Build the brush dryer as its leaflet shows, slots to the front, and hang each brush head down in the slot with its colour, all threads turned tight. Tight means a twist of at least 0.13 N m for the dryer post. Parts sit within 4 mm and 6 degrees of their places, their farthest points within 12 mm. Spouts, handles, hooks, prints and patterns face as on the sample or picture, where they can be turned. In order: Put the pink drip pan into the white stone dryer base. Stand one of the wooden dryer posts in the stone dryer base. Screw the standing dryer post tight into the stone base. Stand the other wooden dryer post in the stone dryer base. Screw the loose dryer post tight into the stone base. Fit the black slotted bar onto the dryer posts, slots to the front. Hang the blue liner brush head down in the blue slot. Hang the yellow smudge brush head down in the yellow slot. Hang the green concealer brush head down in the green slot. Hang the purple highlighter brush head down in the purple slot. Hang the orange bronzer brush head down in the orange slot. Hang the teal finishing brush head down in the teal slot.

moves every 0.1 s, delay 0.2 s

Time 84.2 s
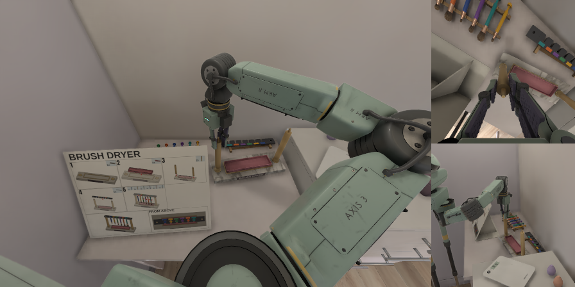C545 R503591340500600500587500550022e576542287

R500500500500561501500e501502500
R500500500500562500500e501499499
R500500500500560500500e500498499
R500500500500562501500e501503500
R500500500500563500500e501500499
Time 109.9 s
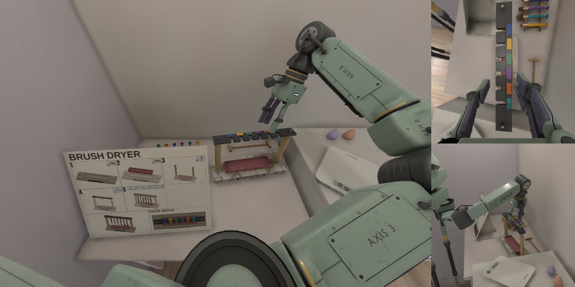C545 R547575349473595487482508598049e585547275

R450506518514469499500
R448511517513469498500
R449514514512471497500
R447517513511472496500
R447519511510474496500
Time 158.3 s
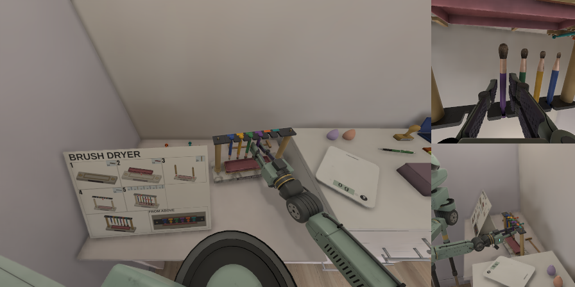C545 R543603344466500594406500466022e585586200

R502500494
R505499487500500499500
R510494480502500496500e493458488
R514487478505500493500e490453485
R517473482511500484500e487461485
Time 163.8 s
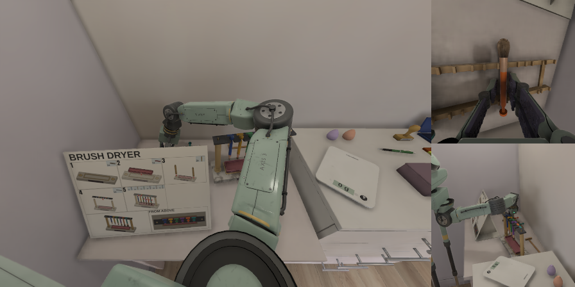C545 R439633364463593495408462489022e539557324

R500500500500500500484
hold
hold
hold
hold
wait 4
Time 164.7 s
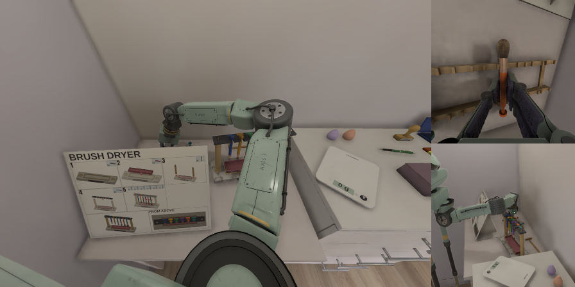C545 R439633363463593495408462489012e539557324

hold
hold
hold
hold
hold
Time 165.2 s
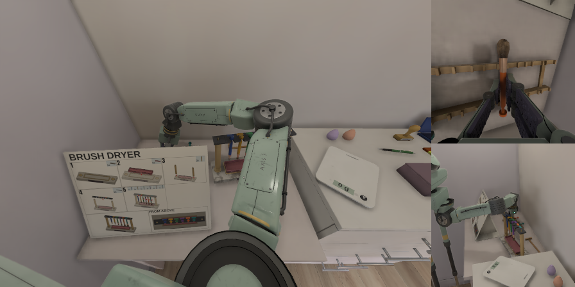C545 R439633363463593495408462489010e539557324

R500494500
R500487500
R500478500
R500472500498501501500
R498463497492508506500
R497457494485516512500e516497492
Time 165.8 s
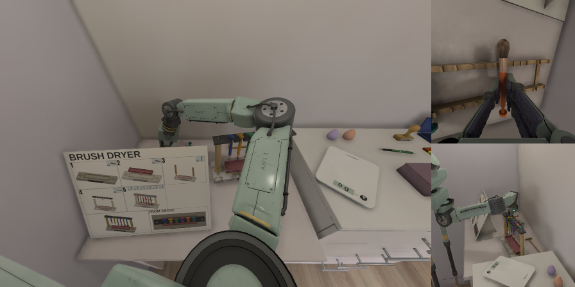C545 R439628363463593495408462489010e539555323

R500452492478522516500
R506450492474526517500
R514451493471528517500
R522451494468528516500
R530454495467527514500e538506474
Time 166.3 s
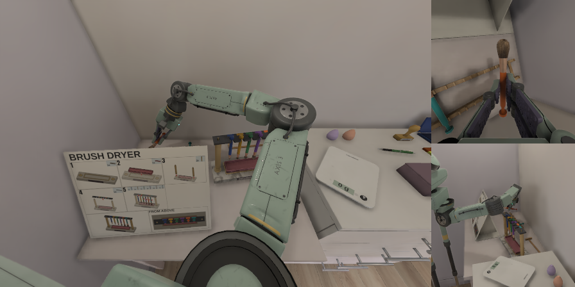C545 R439605360442580484420447529010e549554318

R535459494466525512500e537503470
R540463493465525511500e537502466
R543467492464524511500e537505463
R546471490464522510500e536505459
R547475489464520510500e532503457
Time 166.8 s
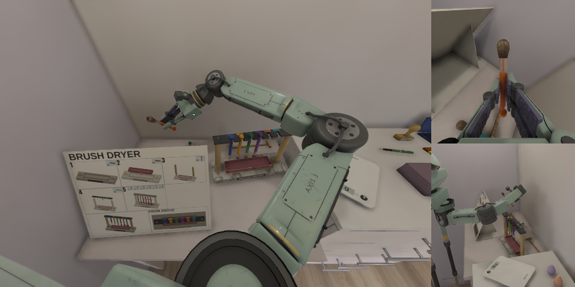C545 R455582357416551481461468587010e569556304

R549478488462520510500e531501451
R549481485461519510500e528500448
R549485483461518511500e524500446
R548488481461517512500e520500443
R549489479459516514500e516499440
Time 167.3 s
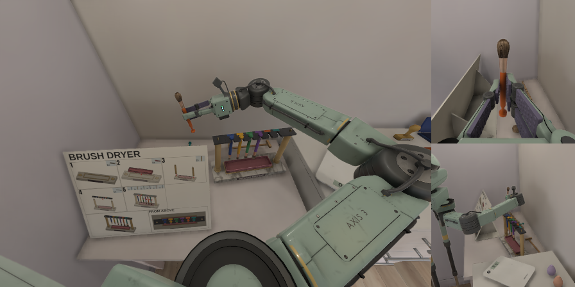C545 R480569351403525492499530595010e586557279

R547491477459515515500e511498438
R546493476459514517500e506497437
R545495476459513519500e501495437
R540497476461512521500e496496441
R538499477463511522500e492496443
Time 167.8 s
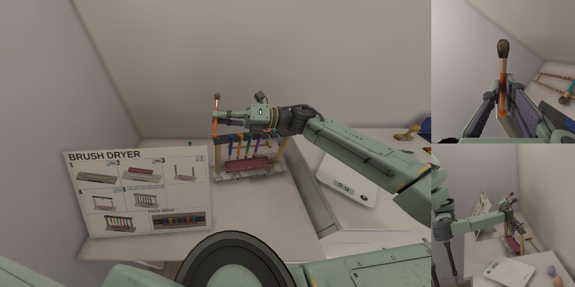C545 R505563340401499513506588548010e593555246

R536500478465511524500e488497444
R535501479466511526500e484495447
R532503482469510528500e483497452
R532505484470510530500e481497456
R530508487473510530500e481499461
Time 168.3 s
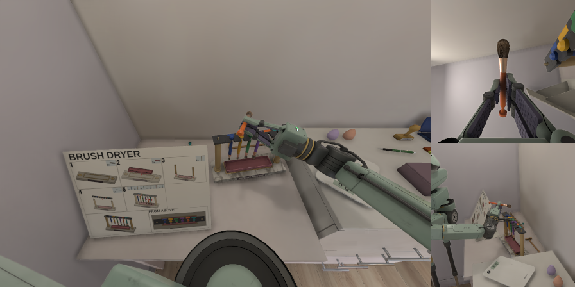C545 R525562328412477542468594485010e588553215

R530511490474511531500e480499464
R529516495477512530500e482500469
R530522500477513530500e484502475
R529531506478514527500e490505483
R526539512478514523500e496507491
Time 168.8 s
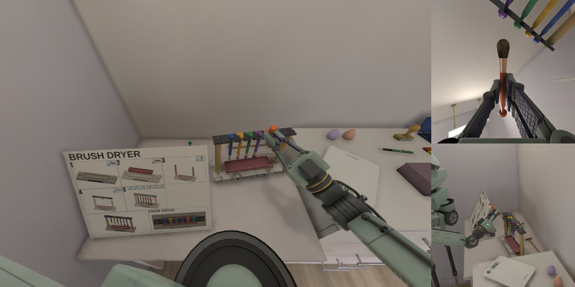C545 R542567321442464573421547460010e578552195

R519546519478513515500e503508500
R513549522479510508500e508509507
R504546522481506501500e512507514
R500541520484503497500e513506516
R497531515488501496500
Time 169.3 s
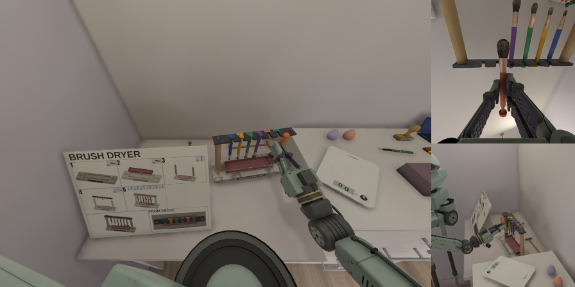C545 R554588329473481594404501472010e578557192

R497519509493500497500
R499508505496500498500
R500502502
hold
hold
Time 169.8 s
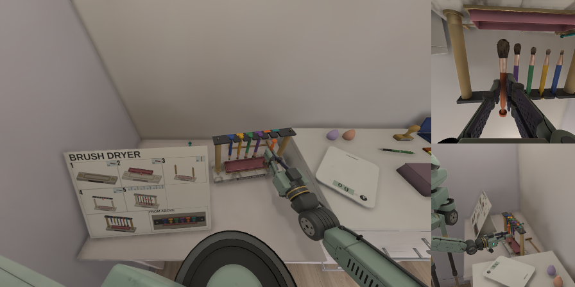C545 R553603335475500597403500475010e582561197

hold
R500500503
R499500508
R498500512
R498500515e508509512
R498500515
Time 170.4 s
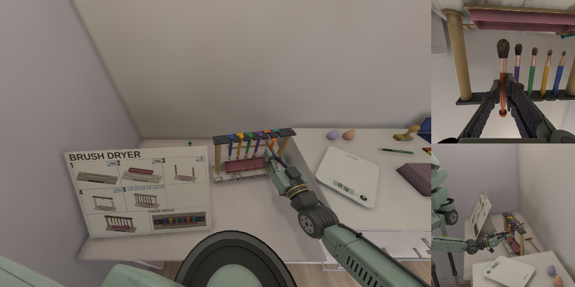C545 R553603337475500597403500475010e583562198

R498500514
R498500511
R498500508
R499501504
R500502501
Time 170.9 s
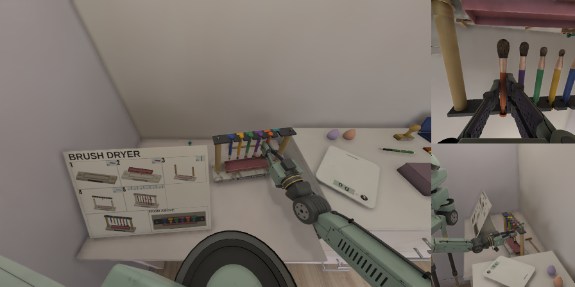C545 R552602344475500597403500475010e587567204

hold
R500501500500500500512
hold
hold
hold
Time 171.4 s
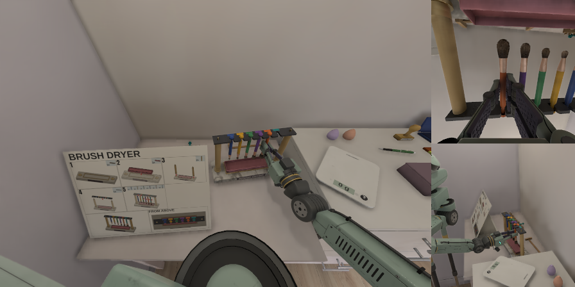C545 R552603345475500597403500475012e588568205

hold
hold
hold
hold
hold
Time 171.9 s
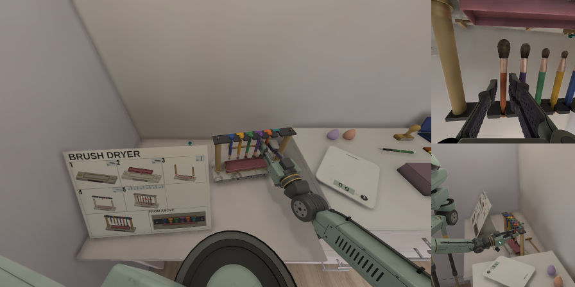C545 R552603345475500597403500475022e588568205

R502500494
R504499487
R508495479501500497500e488481482
R512489476504500492500e485472481
R518476479508500481500
R522464485512500471500
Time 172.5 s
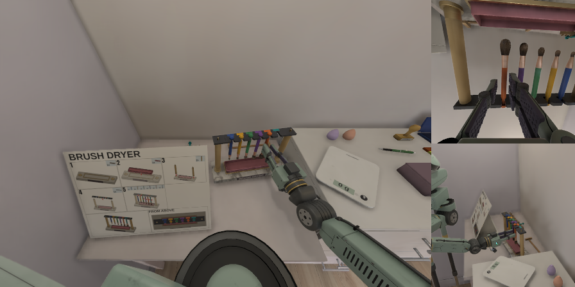C545 R554602339475500597403504475022e585564201

R520454488516498460500e481477482
R513452490518495454500e484483486
R501456493519491453500e491493491
R492463496518489453500e496494500
R485471500518486455500e503499505
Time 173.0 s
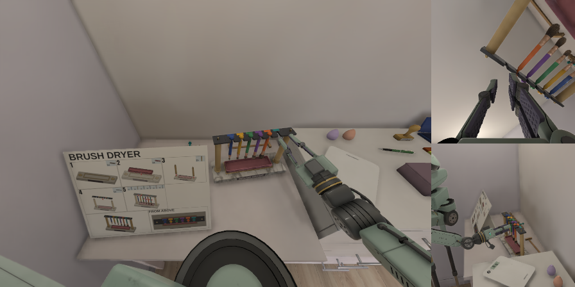C545 R563581332467494594428567480022e575550191

R480477503517484457500e507497512
R477483506517483460500e511497518
R475487507518481461500e515502521
R473491509519479461500
R473495510520479463500
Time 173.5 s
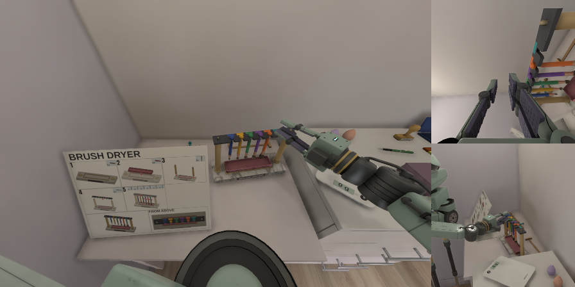C545 R553568333440503580503600499022e576547195

R472498511521478465500
R471499512522476467500
R471502514523474468500e514494546
R471504515523473469500e515501548
R470506517524472470500e516511552
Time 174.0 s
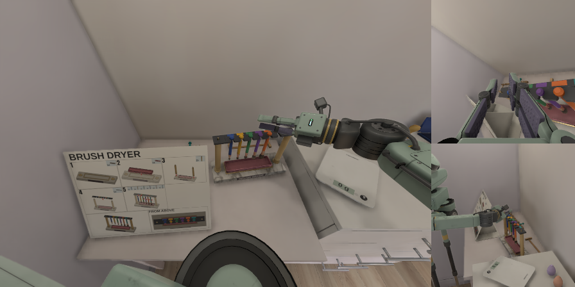C545 R538566338420524554553571547022e585547212

R470508519526471472500e512509555
R468510522527470474500e505502560
R465511523527468475500e500499561
R463515523527467477500e496501562
R461518525528466478500e491501564
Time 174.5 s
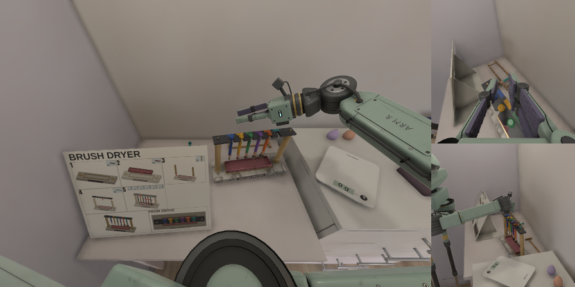C545 R522570348417549527536511593022e591549241

R459521526528465480500e486502564
R458523524526466481500e480501561
R457526522524466483500e476501558
R457529520522467484500
R458531517520468485500
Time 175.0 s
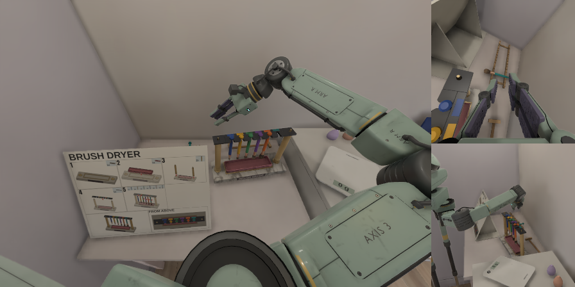C545 R501580361429571506469462587022e586550274

R460534513519469485500
R461538510518468485500
R463542507516468484500
R470546502514468483500e467500532
R479548498513470483500e470500526
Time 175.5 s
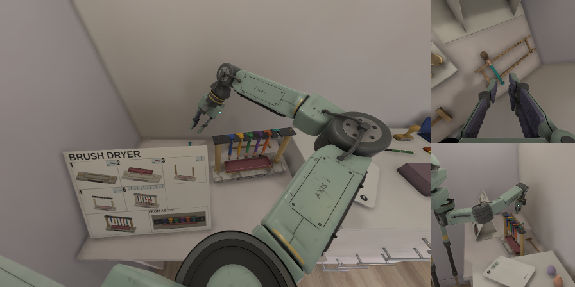C545 R479599369451587497418455536022e570552300

R488546496510476484500e477500518
R495542495507482487500
R498531496504490492500
R498520498
R498509499
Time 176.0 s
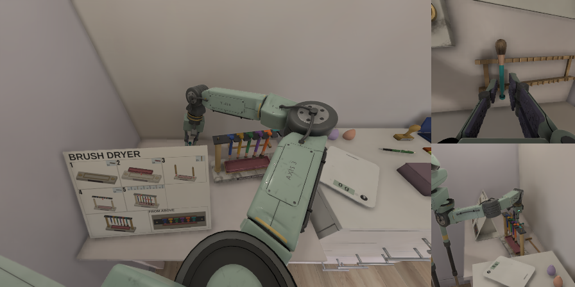C545 R471622368478598497403478489022e556553314

hold
hold
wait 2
R500503500
R499507500
R498511500
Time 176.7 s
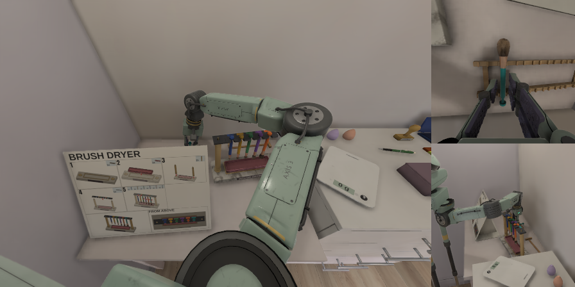C545 R470626367479598497403479488022e555555315

R497513500
R497513499
R498509499500501500500
R499505500
hold
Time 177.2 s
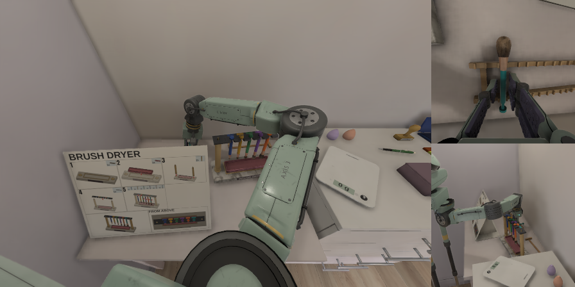C545 R469631367479598497403479488022e554557316

R500501500
R500500500500500500484
hold
R500500500
hold
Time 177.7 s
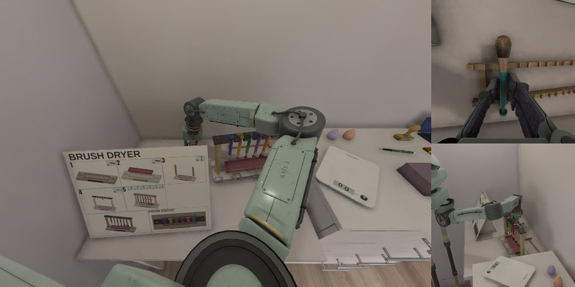C545 R469633367479598497403479489021e554558316

hold
hold
hold
hold
hold
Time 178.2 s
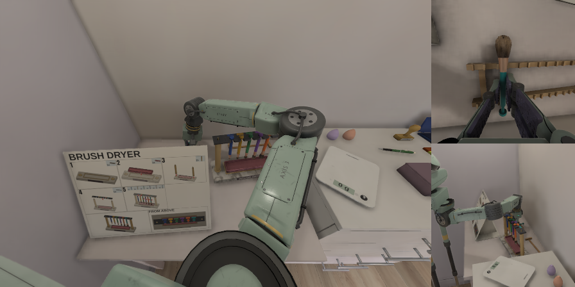C545 R469633367479598497403479489010e554558316

hold
R500494500
R500486500
R500477499499500501500
R499470499498502502500
R495462496493508508500
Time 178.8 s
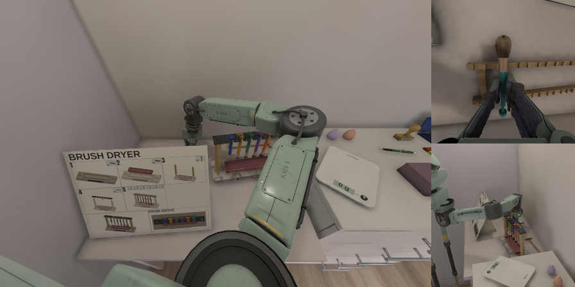C545 R469630367479598498403479489010e554557316

R491454493488514515500
R491450489483520520500e519503487
R495449488480523522500e523506484
R502446487477524523500e528510480
R510446487475525522500
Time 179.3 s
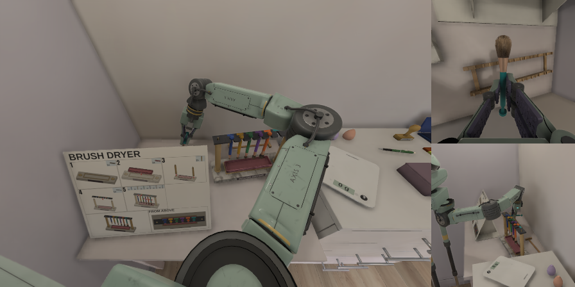C545 R466609364460591489408461511010e559555312

R518448486473525520500
R523453485471524517500
R529457483469524516500e530507465
R534460481466524515500e531505458
R538465479464523515500e530506454
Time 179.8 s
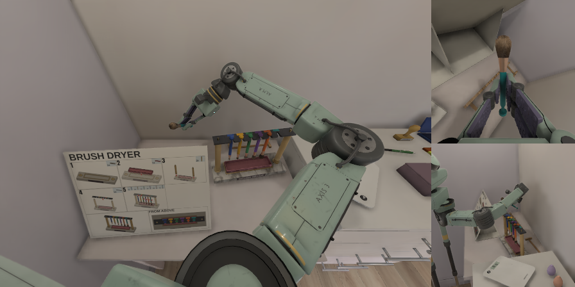C545 R472582357424563481443452566010e574559299

R539470478462521514500
R541476476459521513500
R542482475457520512500e521501442
R540488474456518513500e517501439
R536492474457516513500e512500439
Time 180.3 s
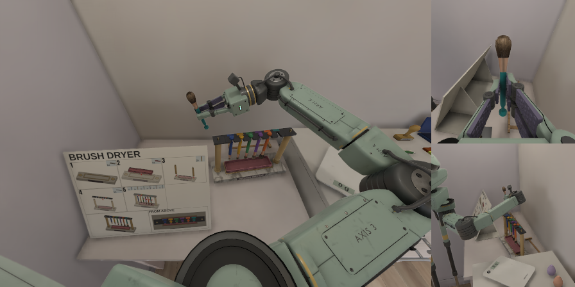C545 R492564346405529487487501599010e589562273

R533496475457515514500e507499440
R532499475456514515500e502496440
R530501476457512517500e498497442
R527503478459511519500e494496444
R525505480460511521500e490495446
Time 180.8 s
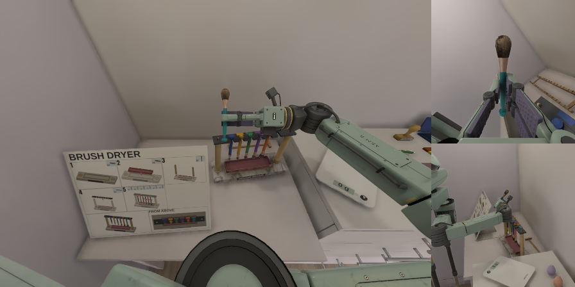C545 R511560332400501507505572569010e595561241

R524507481460510522500e486491449
R522507484463509523500e485494455
R522508487465509525500e483494458
R522510490467509527500e482493462
R522512492469509528500e482494466
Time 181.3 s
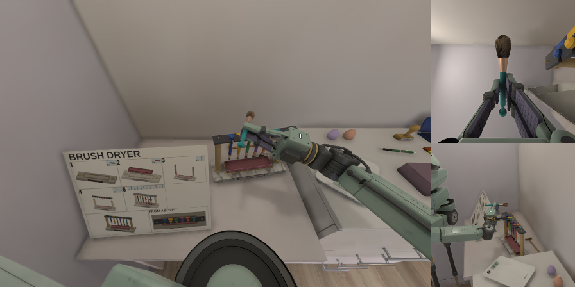C545 R525563322409477535477597503010e589558212

R523513495471509528500e482494469
R525516498472510529500e482494472
R526520503474512529500e485498478
R528524507475513529500e487499480
R531531512476514527500e492502486
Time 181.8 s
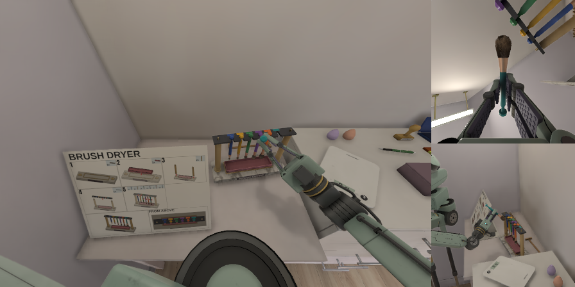C545 R537569318434464566430562464010e579555195

R533536516476515523500e495504492
R531540521478515517500e502506500
R529542524479514511500
R524540527482511505500
R519533527485507500500
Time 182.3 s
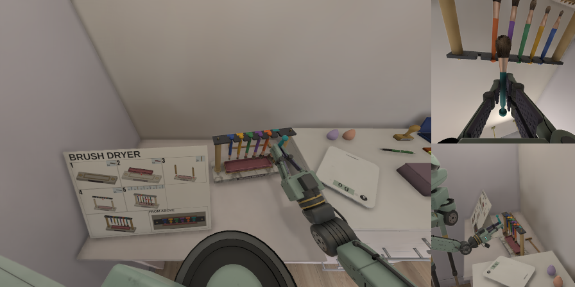C545 R553586325470476592405508471010e576557189

R513524521489505498500e511508514
R508515514492503497500e507502511
R504506507
hold
R500500500
